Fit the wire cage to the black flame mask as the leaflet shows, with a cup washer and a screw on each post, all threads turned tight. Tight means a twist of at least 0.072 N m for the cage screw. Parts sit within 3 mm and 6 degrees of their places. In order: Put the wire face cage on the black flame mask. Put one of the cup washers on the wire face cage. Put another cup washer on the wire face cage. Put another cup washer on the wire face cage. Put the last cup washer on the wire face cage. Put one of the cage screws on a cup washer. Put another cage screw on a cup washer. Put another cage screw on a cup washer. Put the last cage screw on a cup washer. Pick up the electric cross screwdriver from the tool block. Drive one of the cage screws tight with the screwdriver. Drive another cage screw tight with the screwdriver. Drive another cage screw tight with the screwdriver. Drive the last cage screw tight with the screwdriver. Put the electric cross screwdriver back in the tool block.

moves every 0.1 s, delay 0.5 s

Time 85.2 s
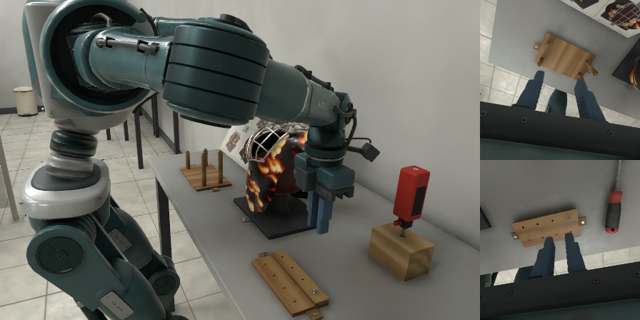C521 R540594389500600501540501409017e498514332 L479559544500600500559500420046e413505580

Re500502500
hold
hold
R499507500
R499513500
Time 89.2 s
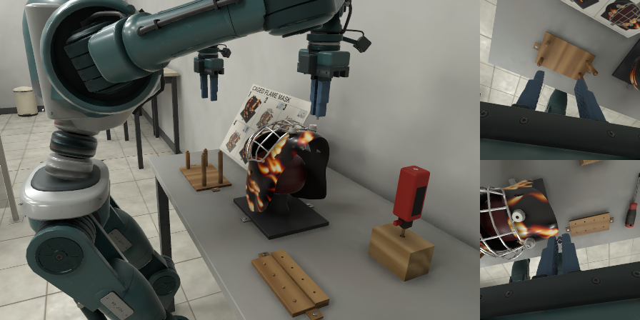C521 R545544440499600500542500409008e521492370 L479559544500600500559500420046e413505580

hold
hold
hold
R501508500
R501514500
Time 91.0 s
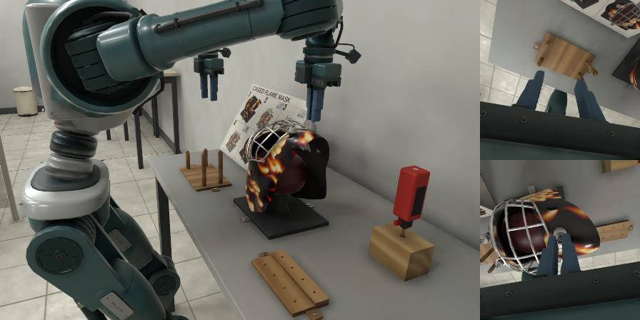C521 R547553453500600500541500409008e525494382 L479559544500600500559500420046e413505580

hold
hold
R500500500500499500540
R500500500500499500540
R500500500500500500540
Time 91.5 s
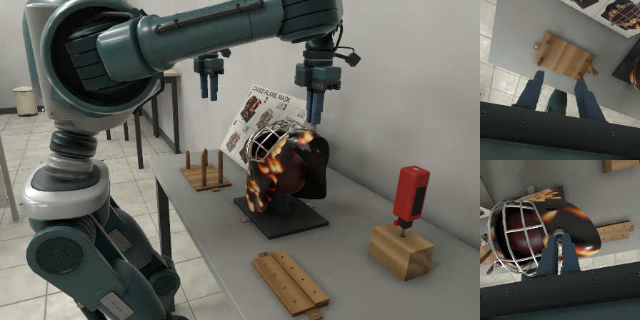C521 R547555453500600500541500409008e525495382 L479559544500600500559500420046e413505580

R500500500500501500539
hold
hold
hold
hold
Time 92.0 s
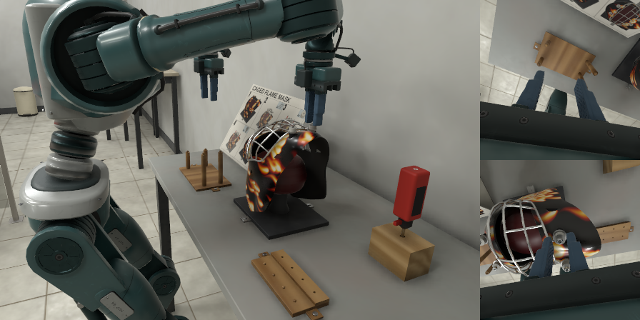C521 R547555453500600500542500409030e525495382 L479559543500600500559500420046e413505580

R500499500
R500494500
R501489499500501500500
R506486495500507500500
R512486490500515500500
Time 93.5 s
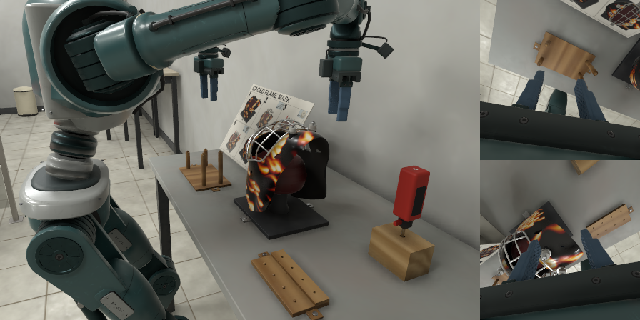C521 R560550442500600500496500400060e524493376 L479559544500600500559500420046e413505580

R520505483500519500500
R520506484500518500500
R520506484500518500500e500502501
R519507484500519499500e500501501
R519507484500519499500
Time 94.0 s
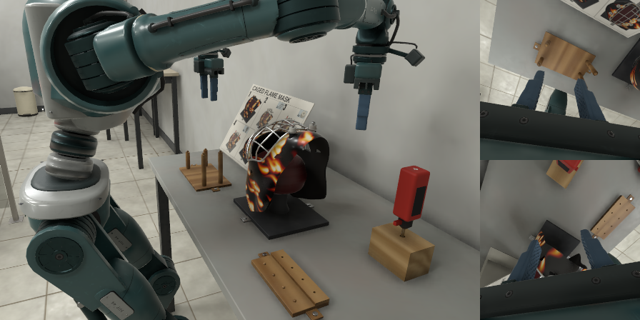C521 R571552433500600500461500408060e524495374 L479559544500600500559500420046e413505580

R519507484500519500500
R519508484500519500500
R519509484500519499500
R518511485500518499500
R516513487500517500500
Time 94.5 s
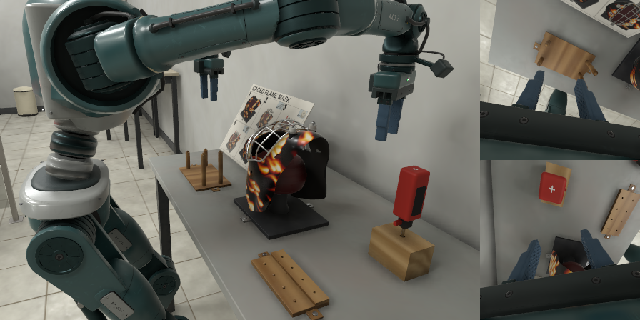C521 R581555424500600500432500427060e524497375 L479559544500600500559500420046e413505580

R510509492500511500500
hold
hold
hold
R500514500500501500500
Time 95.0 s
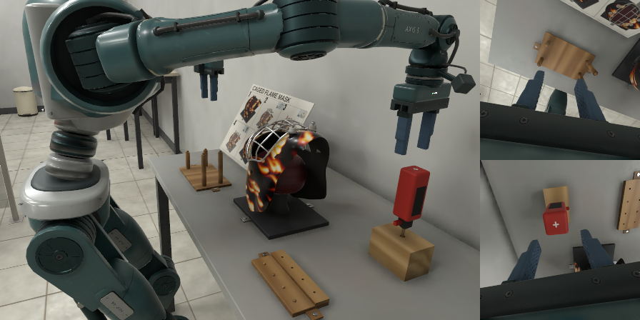C521 R591561416500600500411500455060e526502379 L479559543500600500559500420046e413505580

R501528499
R501535499e501513501
R500533500
R500531501
R500529501
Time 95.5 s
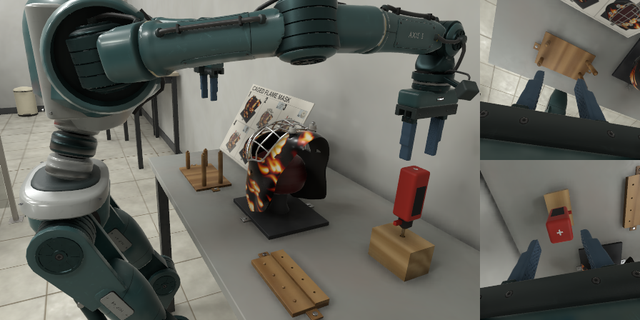C521 R592563415500600500409500458060e526503379 L479559544500600500559500420046e413505580

R500524500
R500519500
R500510500
R500503500
hold
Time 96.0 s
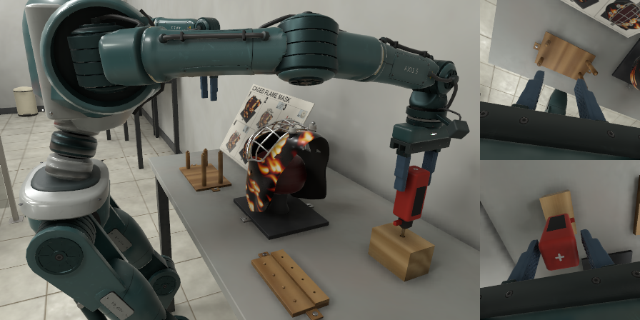C521 R592581415500600500409500459060e527511380 L479559543500600500559500420046e413505580

hold
R500500500500500500460
R500500500500500500460
R500500500500500500460
R500500500500500500460
R500500500500500500490
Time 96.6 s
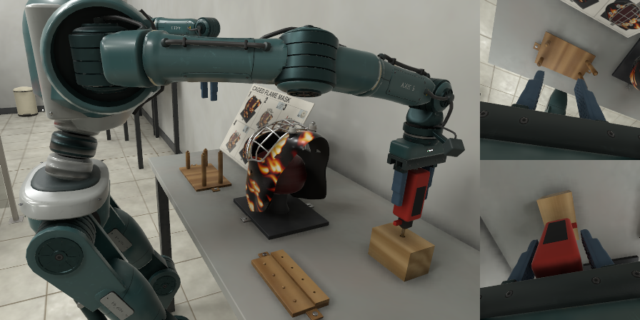C521 R592586415500600500409500459060e527514381 L479559543500600500559500420046e413505580

R500500500500500500490
R500497500500500500490
R500492500
R500485500
R500479500
R500473500
R500470500e497482497
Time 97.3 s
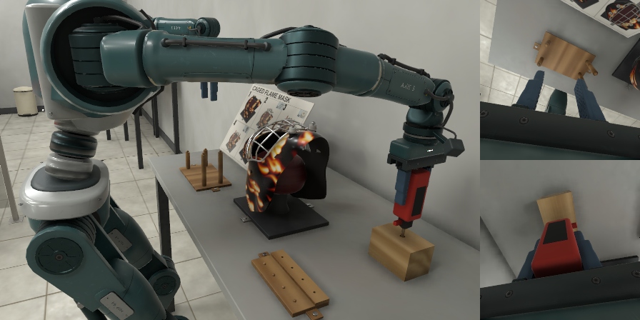C521 R592586415500600500409500459042e527514381 L479559544500600500559500420046e413506580

R500467500
R499465500
R498464502500496500500
R496465503500489500500
R492467506500484500500
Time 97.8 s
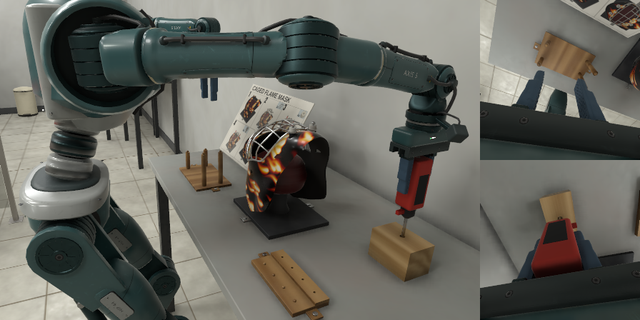C521 R592577415500600500409500459042e527508379 L479559543500600500559500420046e413505580

R489469509500483500500
R487470511500482500500
R485471512500482500500e495483497
R484472513500482500500
R483473514500482500500
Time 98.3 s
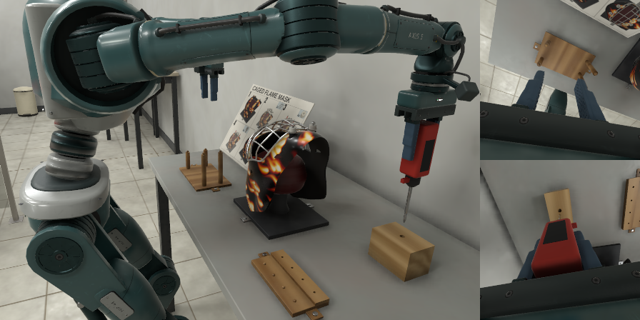C521 R591558416500600500414500449042e526500378 L479559543500600500559500420046e413505580

R483474515500482500500
R482476515499483501500
R481476516499483501500
R481476516500482500500
R481476516500482500500
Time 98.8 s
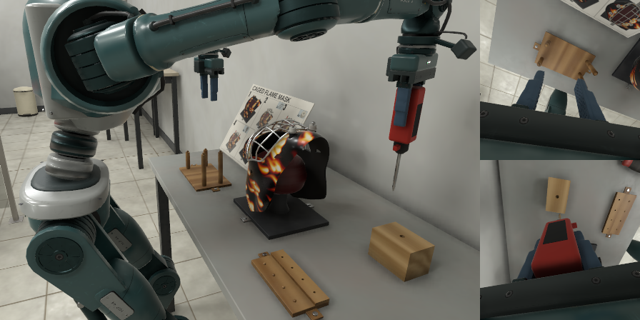C521 R583543422501600500436501423042e523492376 L479559543500600500559500420046e413505580

R480477516500482500500e496487504
R480478517500482500500e496487505
R479479517500482500500e497489506
R479479518500482500500e497490507
R479479518500482500500e497490508
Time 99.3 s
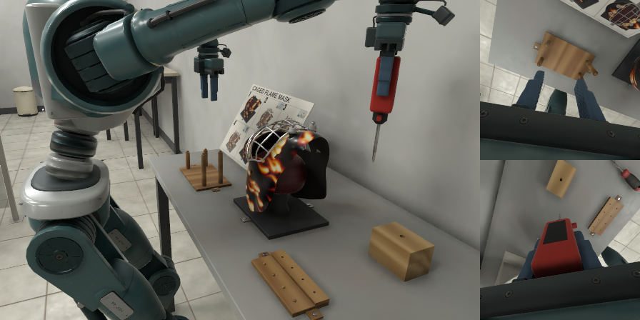C521 R574530430501600500464500407042e522487377 L479559544500600500559500420046e413505580

R479480518500483500500e497491509
R478482518500483501500e497491510
R477483519500482500500
R476486520500482500500
R478493518500483500500
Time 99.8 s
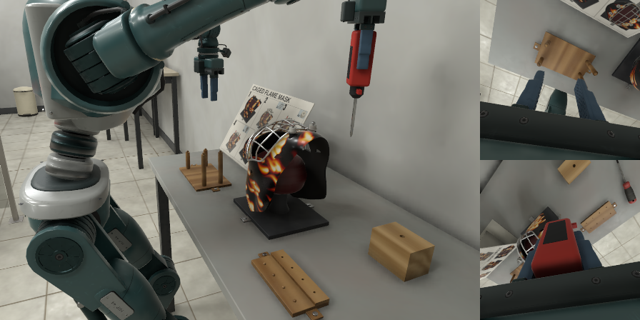C521 R563519440501600500497500400042e520481380 L479559543500600500559500420046e413505580

R483502515499485500500
R489506509500490500500
R495504504
R499500500500499500500
hold
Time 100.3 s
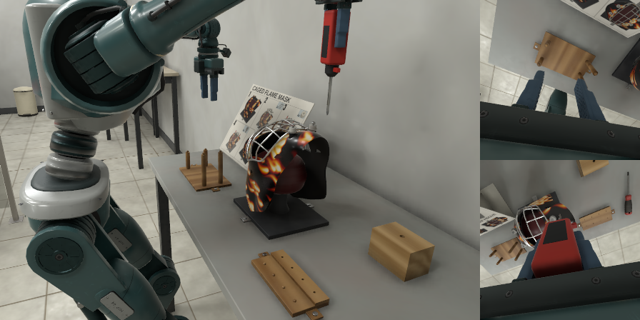C521 R550511450501600500530500405042e519477385 L479559544500600500559500420046e413505580

hold
R501503500
R501511501500500501500
R501515500
R501514500
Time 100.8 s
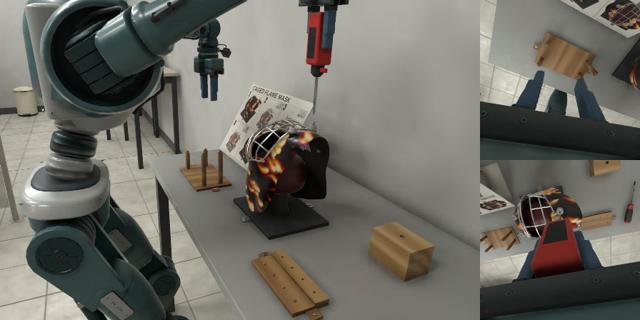C521 R547513453501600500542500409042e519478386 L479559543500600500559500420046e413505580

R500510500
R500508500
R500509500
R501510500
hold
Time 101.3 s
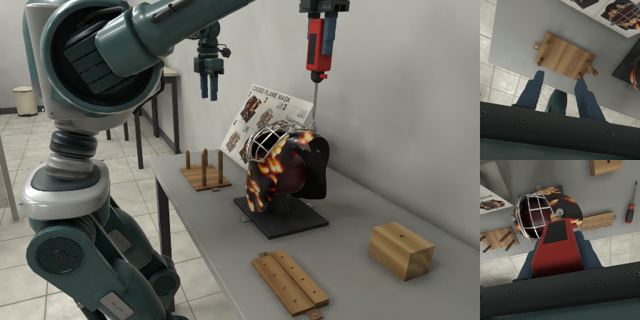C521 R547518453500600500542500409042e520481385 L479559544500600500559500420046e413505580

R501509500
hold
hold
hold
hold
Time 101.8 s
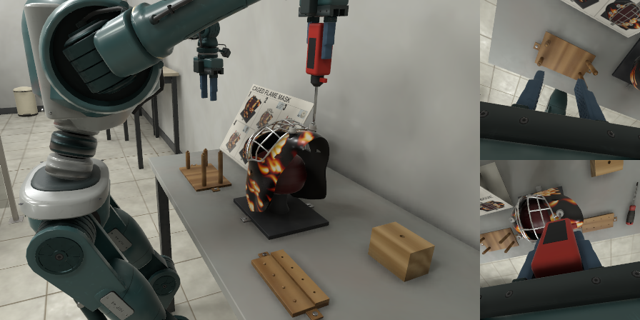C521 R547518453501600500542500409042e520481385 L479559543501600500559500420046e413505580

hold
R501509500
hold
hold
hold
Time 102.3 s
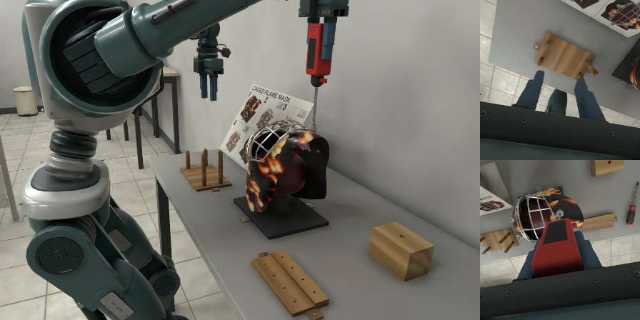C521 R547518453501600500542500409042e520481385 L479559543500600500559500420046e413505580

R501509500
hold
hold
R500509500
hold
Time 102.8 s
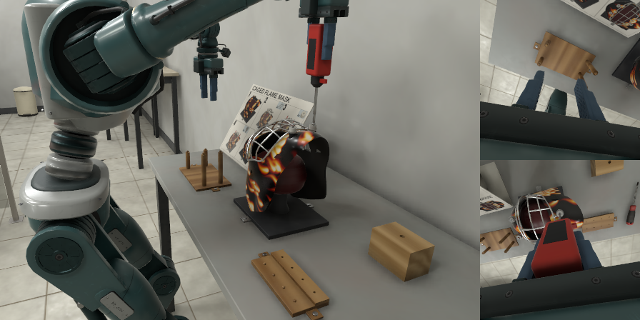C521 R547519453500600500542500409042e520481385 L479559543500600500559500420046e413505580

R501509500
hold
R501509500
hold
hold
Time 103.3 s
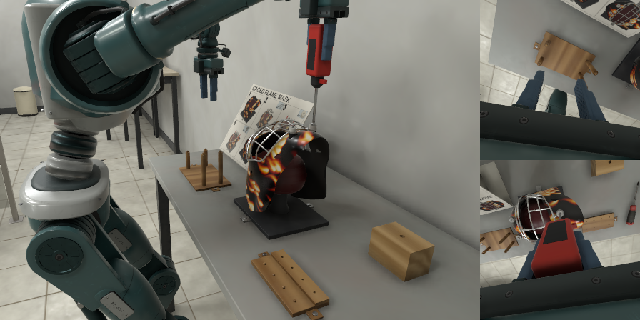C521 R547519453501600501542500409042e521481385 L479559543500600500559500420046e413505580

R501509500
hold
hold
hold
hold
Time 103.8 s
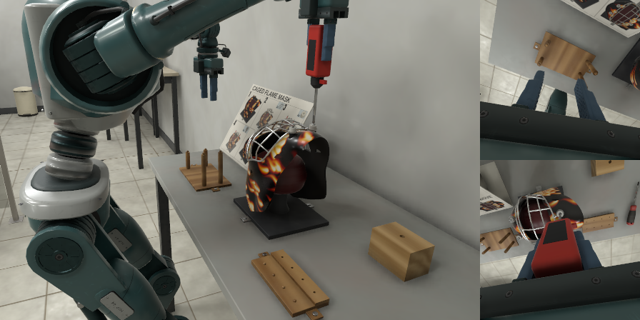C521 R547519453501600501542500409042e521481385 L479559543500600500559500420046e413505580

hold
hold
hold
hold
R501510500
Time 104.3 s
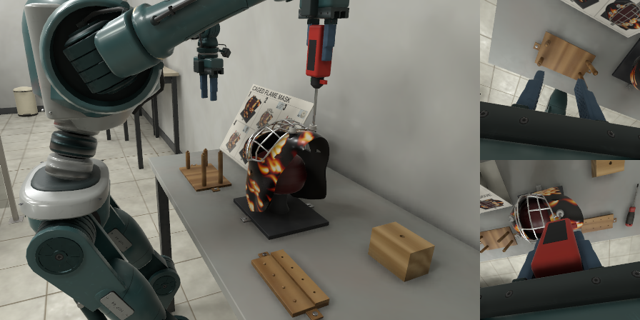C521 R547519453500600500544500410042e521481385 L479559543500600500559500420046e413505580

hold
R501509500
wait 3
R501497500
R500486499
R495478497
R488473495
R481470492
R479488492
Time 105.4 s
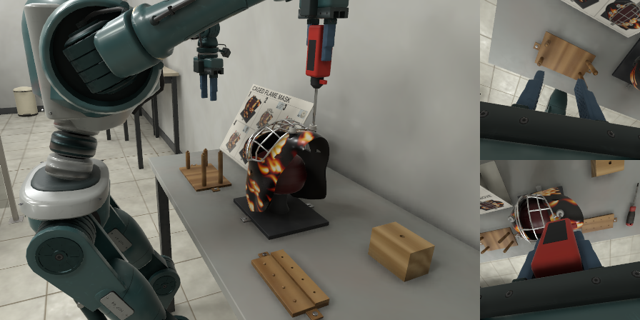C521 R547519453500600500543500410042e521481385 L479559543500600500559500420046e413505580

R484500492
R485502492
R484504493e497499488
R487507495e497499489
R493505497
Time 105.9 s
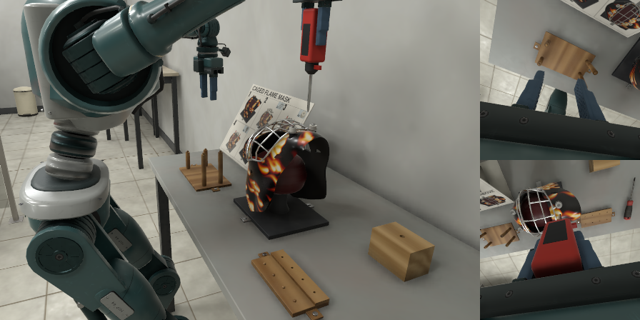C521 R541511451500600500542500409042e519478383 L479559543501600500559500420046e413505580

hold
hold
hold
R500501500
R500506501
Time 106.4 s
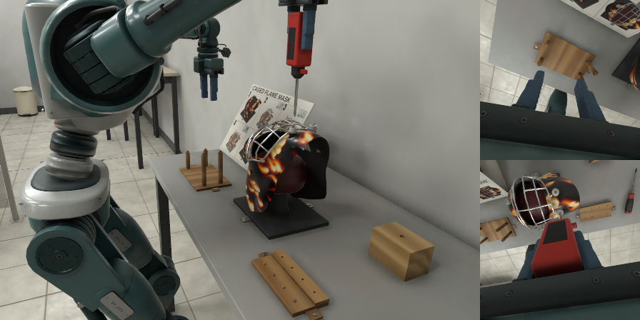C521 R534514447500600500542500409042e517478377 L479559543500600500559500420046e413505580

R499512501
R499513501500500499500
R500511500
R500509500
hold
hold
